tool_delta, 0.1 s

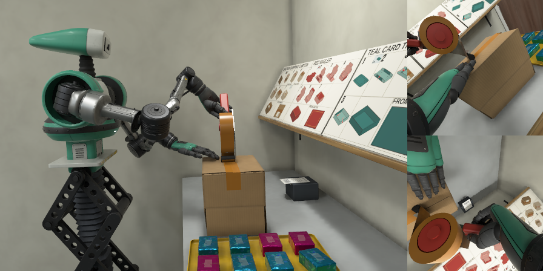R 84 109 1353, 75 45 -48, 15 60 79, 17, tips 16 29 125, 21 60 124, 4 63 125, -12 58 121, -28 61 109. L -50 317 1315, 33 94 -10, -89 34 30, 26, tips 57 -103 74, 27 -143 98, 5 -147 109, -16 -138 104, -40 -121 87. Base. Camera 503, -1 14 99, 100 6 0

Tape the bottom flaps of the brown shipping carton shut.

R491519490496501504485t512535485i499492498m500493498r500498499l501497499 L502522503497503507502t499499500i500500500m499495493r498494494l500498498 B500500500
